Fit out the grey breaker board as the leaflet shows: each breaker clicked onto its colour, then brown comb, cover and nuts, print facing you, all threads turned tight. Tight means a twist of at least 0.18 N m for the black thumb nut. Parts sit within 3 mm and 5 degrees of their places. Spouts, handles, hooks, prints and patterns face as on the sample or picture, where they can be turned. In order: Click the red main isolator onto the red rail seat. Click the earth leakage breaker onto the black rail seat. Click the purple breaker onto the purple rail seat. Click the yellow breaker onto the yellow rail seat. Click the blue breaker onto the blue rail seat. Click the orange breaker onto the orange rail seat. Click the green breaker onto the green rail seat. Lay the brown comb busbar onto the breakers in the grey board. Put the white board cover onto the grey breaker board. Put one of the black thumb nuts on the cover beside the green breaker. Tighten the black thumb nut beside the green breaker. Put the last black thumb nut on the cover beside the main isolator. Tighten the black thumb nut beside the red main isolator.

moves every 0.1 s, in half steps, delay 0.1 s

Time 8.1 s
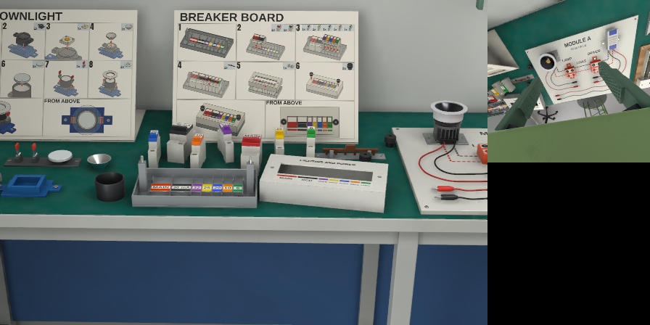C525 R640610678500600500600500499104e654493577

hold
B500503504
B500510515
B500519530
B500528544
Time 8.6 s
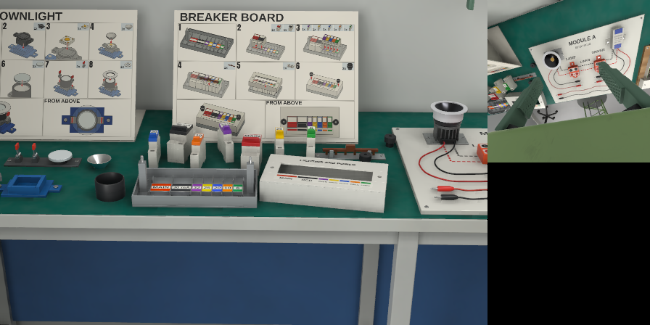C525 R631610677500600500600500501104e650493576

B501536556
B503542565
B505545570
B507545572
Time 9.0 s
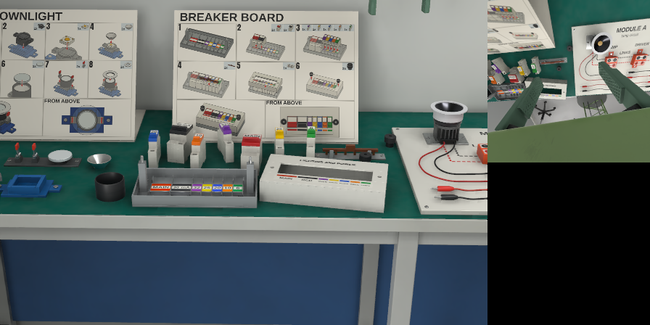C525 R572611667500600500598500519104e612493571

B509542571
B511538567
B512533560
B510527549
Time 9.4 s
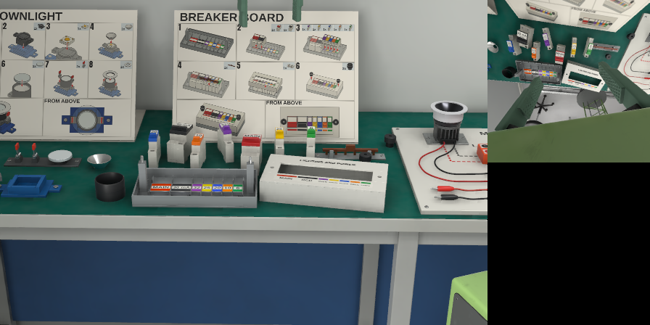C525 R507610645500600500592500539104e565493559

B508519537
B506511522
hold
hold
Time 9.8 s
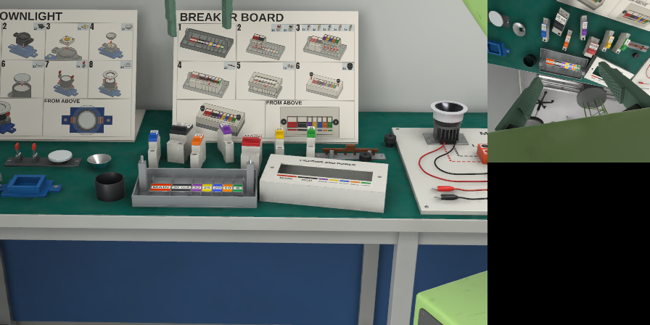C525 R479611632501600500588499547104e541493550

hold
hold
hold
hold
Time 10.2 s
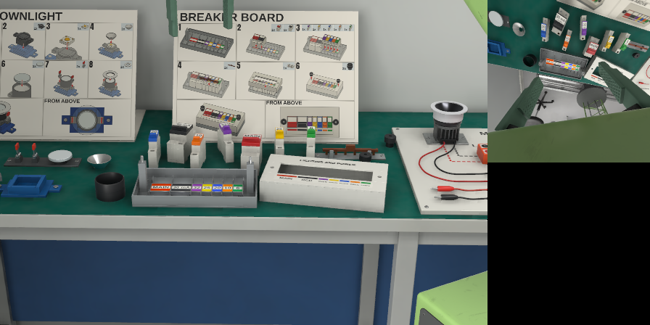C525 R480610632500600500588500547104e541493550

R501516501500498500460
R504534501500494500460
R514558503500484500460
R526576505500472500461
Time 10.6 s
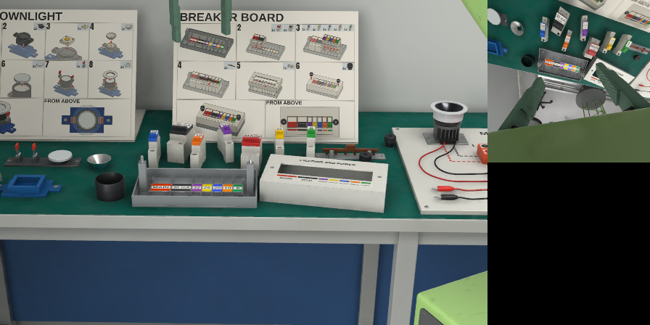C525 R481615633500600500586500550088e541494551

R537590508500458500500
R545594510500448500500
R550592512500442500500
R551594510500440500500
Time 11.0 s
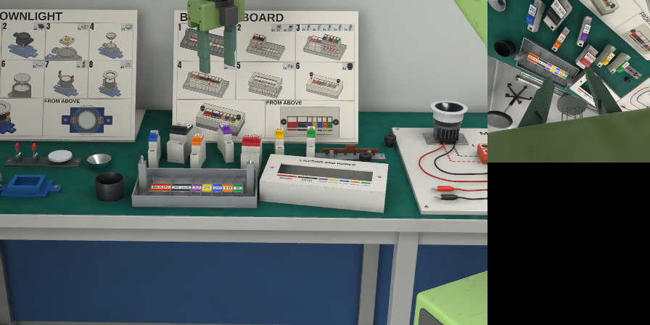C525 R489634634500600500565500576055e541500558

R553594512500438500500
R553588512500438500500
R545582510500446500500
R537574508500456500500
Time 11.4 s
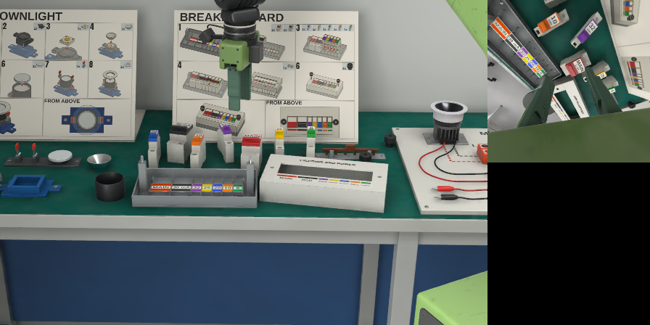C525 R500654637500600500525500597055e543508566

R523558505500472500500
R511544503501486499500
R504528501
R501512499
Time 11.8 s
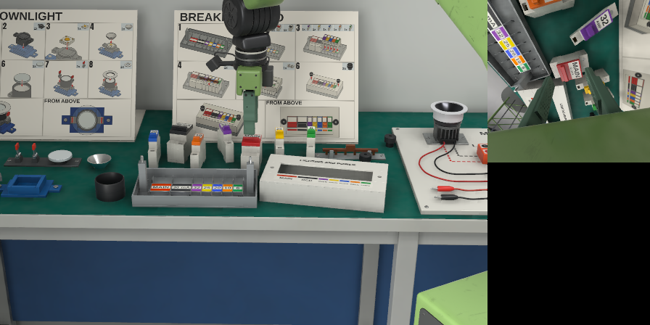C525 R505666638500600500507500600055e544515572

hold
R500500500
hold
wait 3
R501514501
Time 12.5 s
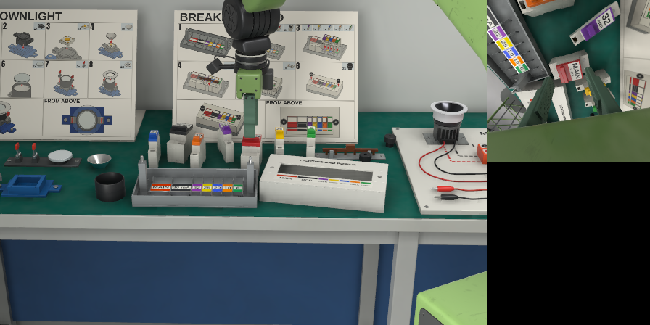C525 R505667638500600500508500600055e543516573

R502526504499498501500
R502536504
R501534501
R500526500
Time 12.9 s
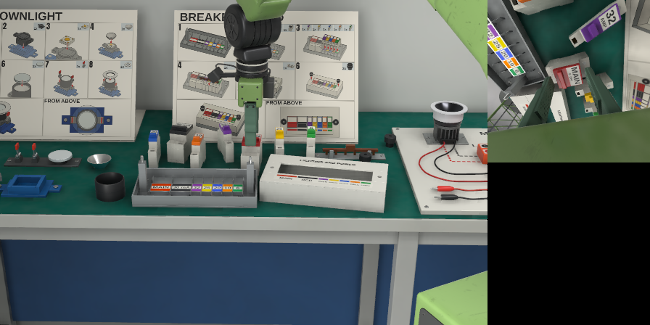C525 R505673638500600499507501600055e543520575

R500518500
hold
hold
hold
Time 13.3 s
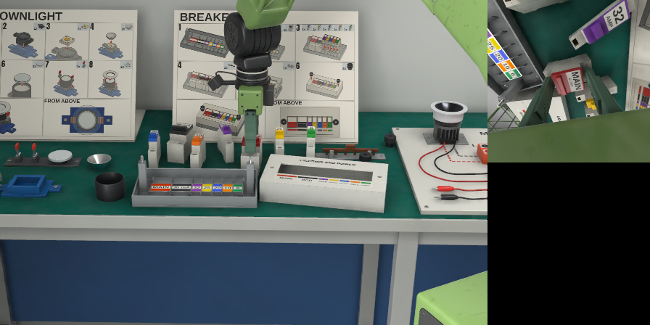C525 R505676638500600500507500600055e542522576

hold
R500500500500500500477
hold
hold
hold
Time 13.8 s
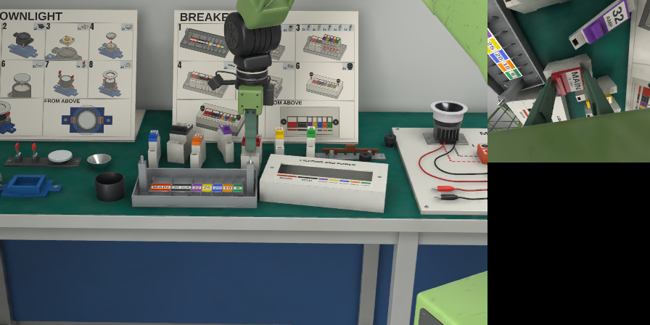C525 R505676638500600500507500600045e542522576

hold
hold
R500498500
R500484500
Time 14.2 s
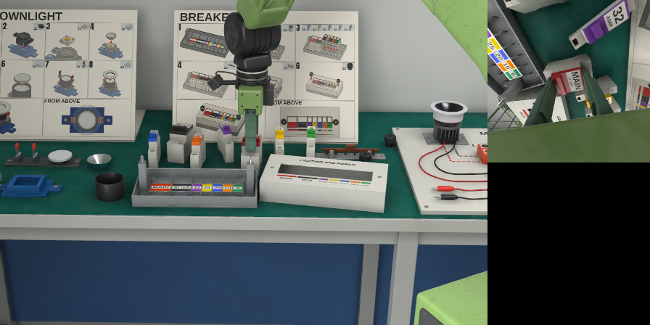C525 R505676638500600499507501600044e542522576

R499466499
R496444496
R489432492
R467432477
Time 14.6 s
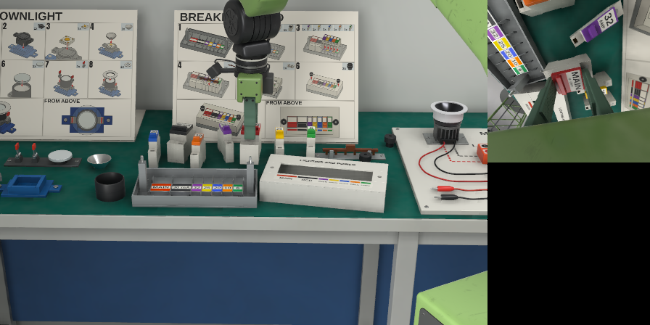C525 R504667638500600500507500600044e543518574

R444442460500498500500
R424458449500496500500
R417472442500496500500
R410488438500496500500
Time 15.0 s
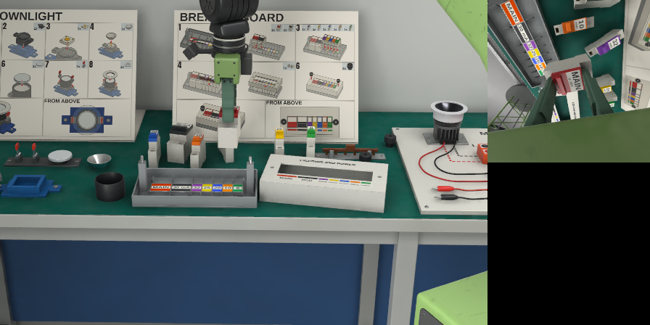C525 R492656629500600500505500600044e539510565

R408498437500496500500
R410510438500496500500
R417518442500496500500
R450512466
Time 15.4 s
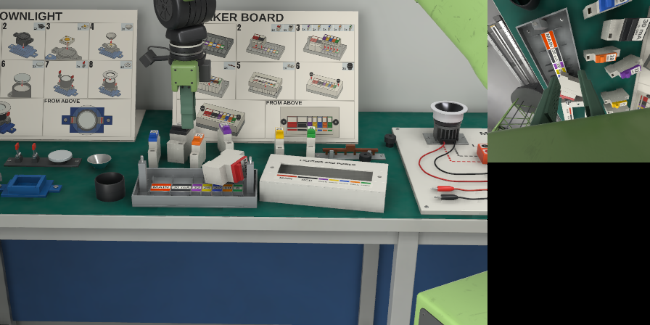C525 R472656616500600500502500600032e527510555

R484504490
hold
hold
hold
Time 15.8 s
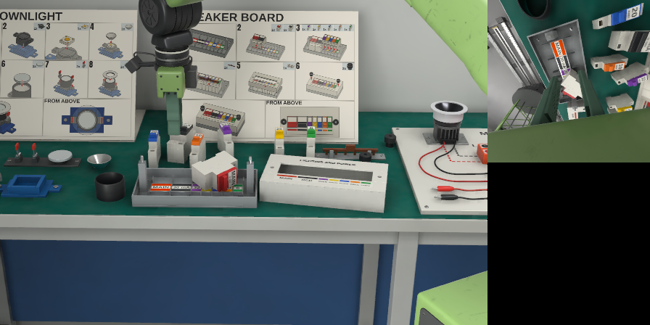C525 R468657613500600500501500600032e522511553

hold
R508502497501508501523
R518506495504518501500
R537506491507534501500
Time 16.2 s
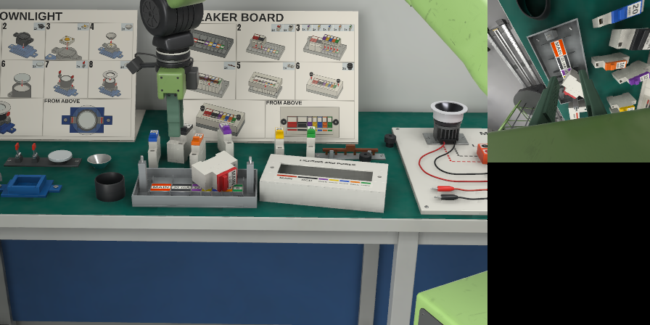C525 R469658612500600501506499600041e522511553

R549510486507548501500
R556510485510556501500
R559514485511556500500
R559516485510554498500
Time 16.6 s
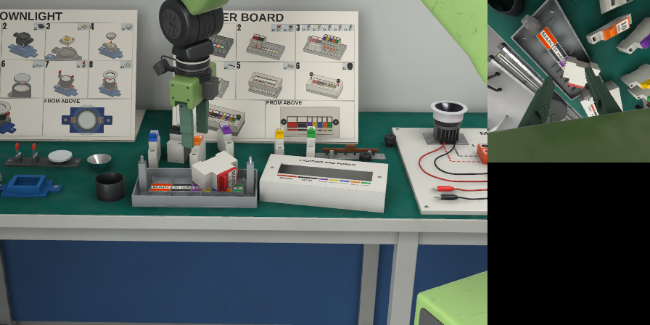C525 R480660610500600508540493591055e526506552

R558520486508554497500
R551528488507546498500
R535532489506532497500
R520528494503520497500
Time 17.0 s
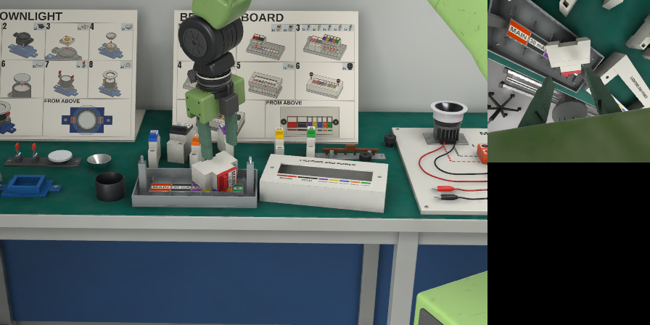C525 R491665607505599513570487571055e528504552

R507520498
R503508500
hold
hold
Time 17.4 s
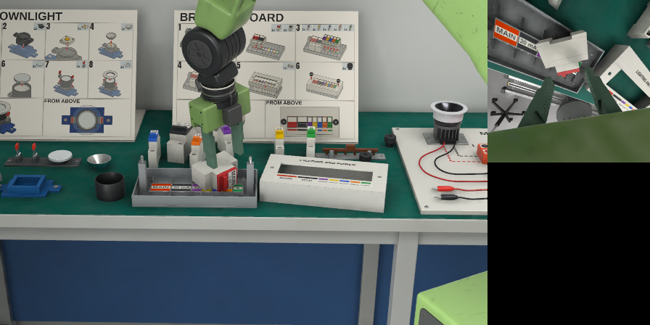C525 R493669606507599513574486566055e527506553

R500508500503504508500
R499516501506508514500
R500528503506506511500
R500536506
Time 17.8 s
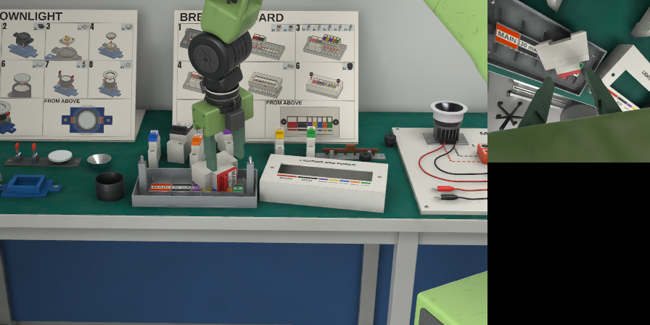C525 R493671606501599516577489563055e528507554

R500538506
R500534506
R499524504
R500516503
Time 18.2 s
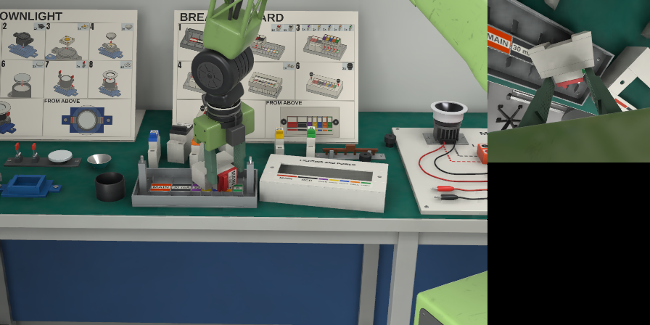C525 R493679607500599517577489563055e526512557

R501508501
hold
hold
hold
R500498500500500500477
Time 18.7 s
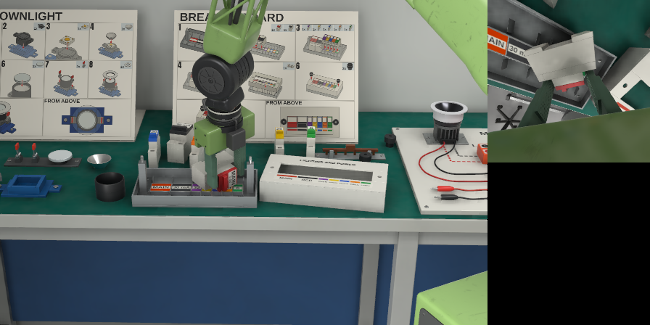C525 R493680608500599517577489563055e525514558

hold
R500500500
hold
hold
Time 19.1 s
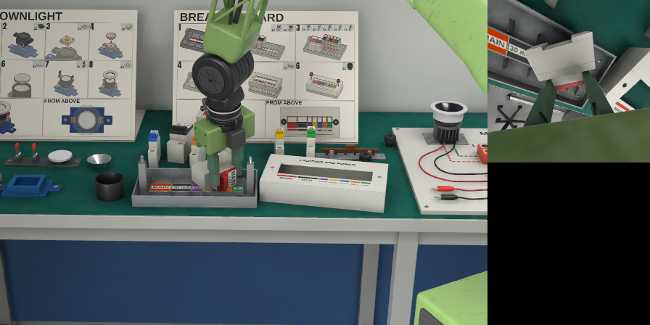C525 R493680608500599517577489563044e526514558

hold
R499500501
R499496501
R500488500
R500476500
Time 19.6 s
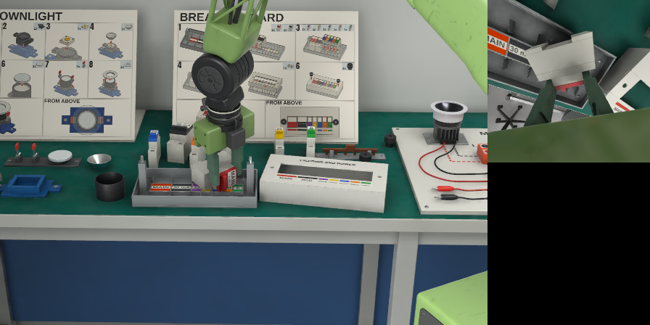C525 R493680608500599516577489563044e526514558

R503454500500498500500
R504430501501494496500
R514418503503482489500
R527428506505466474500
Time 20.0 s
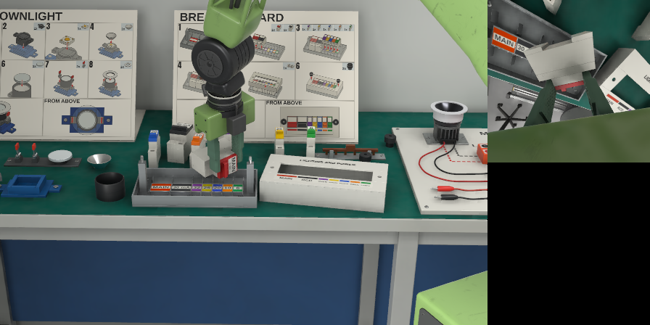C525 R493670608501599517575488565044e529507554

R537446510506454467500
R538458512506450464500
R540464513506450462500
R539472515506452462500
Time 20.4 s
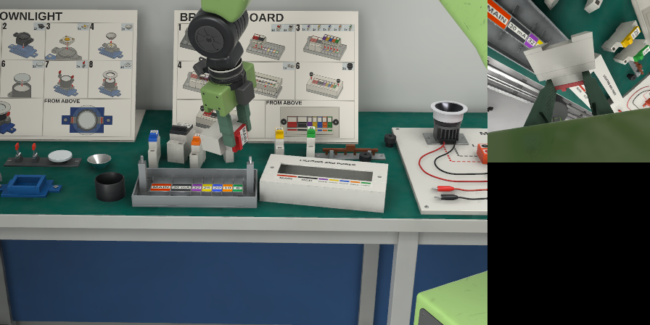C525 R500657610515596523548472583044e531499548

R537476513506452462500
R539478515506452462500
R537480516508454463500
R534482516509454462500
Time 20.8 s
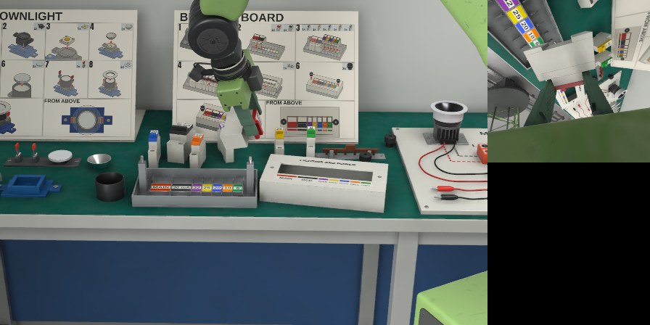C525 R509652613531588535506461592044e529497546

R533484515510454460500
R533486515513454460500
R534488516515456461500
R533490518517458459500
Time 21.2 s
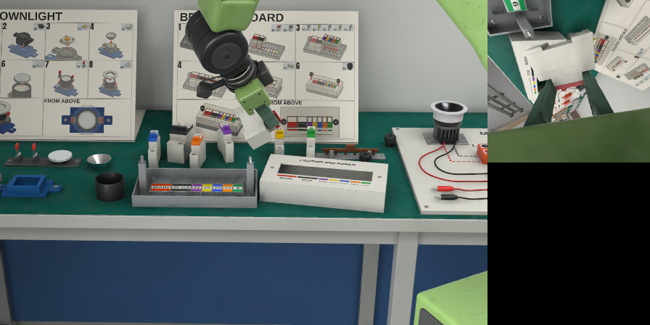C525 R516648616539575554464459584044e527498544

R532492519522460457500
R530494518523460456500
R531496516526464456500
R530498515529466453500
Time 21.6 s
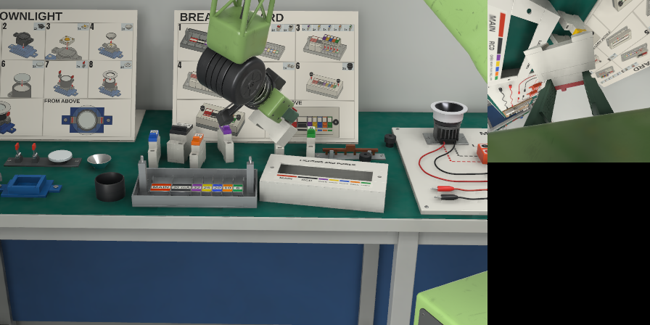C525 R523646620539553575429466561044e524503546

R527504515531470450500
R527508515534474450500
R524520512534480453500
R523538508530486460500
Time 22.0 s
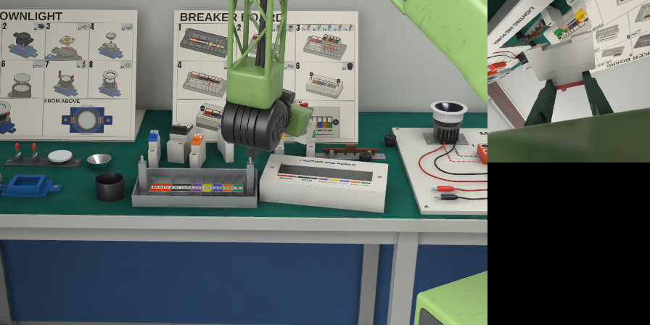C525 R529646624533521592408485537044e518518555

R516550504521492473500
R509550503510496487500
R503538500
R503520500
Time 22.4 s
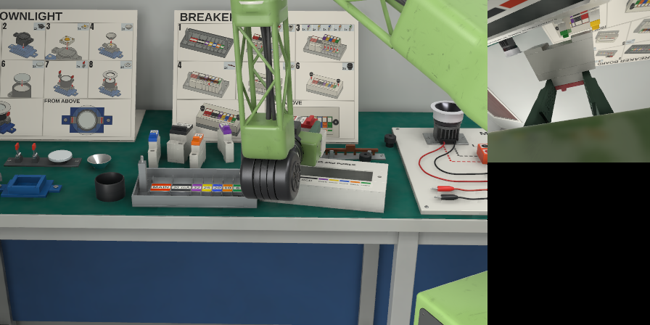C525 R532656625528500596404500528044e513540565

R503510500
hold
R500500500
hold
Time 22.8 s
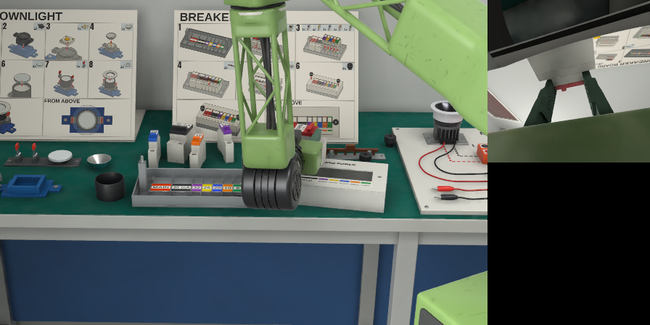C525 R533659625528500596404500528044e512543566

hold
R500504500
R500506500
R500506500
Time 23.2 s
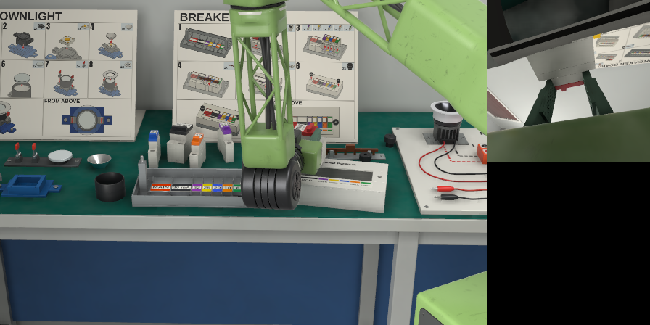C525 R533659625528500596404500528044e512543566

R500504500
hold
hold
hold
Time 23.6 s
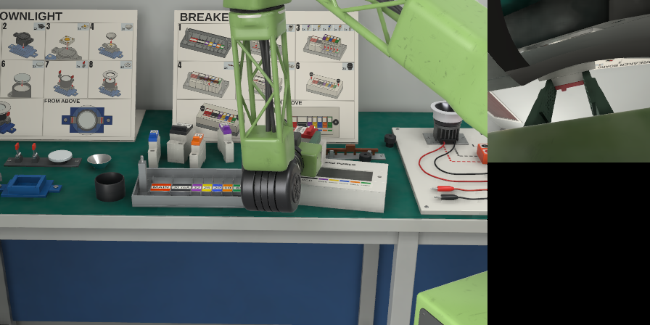C525 R532660625528500596404500528044e512544567

R500500500500500500511
R500498500
hold
R500498500
R500500500489500503500
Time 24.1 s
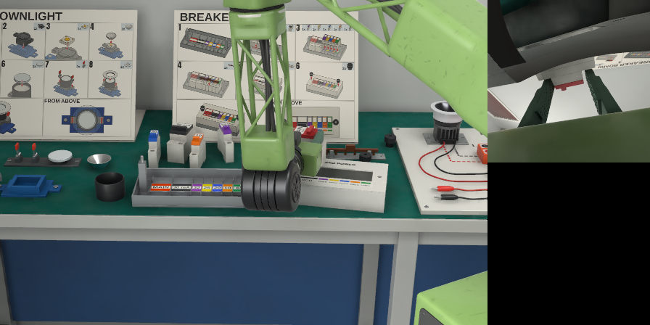C525 R532659625528500596404500528055e512544567

R500500500475500506500
R501500499459500511500
R500506500447500515500
R500504497442500517500
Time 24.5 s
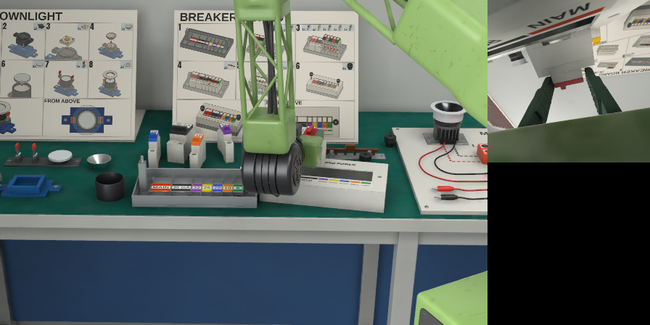C525 R532660625528518594404500528055e516533564

R498504496442500517500
R498506496442500517500
R500506497442500517500
R498506496445500517500
